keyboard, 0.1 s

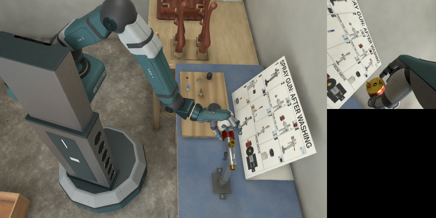R 261 836 448, 58 64 -51, 73 -68 -1, 37, tips 12 8 124, 15 77 126, 6 44 74. Base. Camera 1831, 2 83 55, 100 -2 0

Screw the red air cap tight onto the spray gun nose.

> a14 f9 e1 x20 thumb 2 2 0
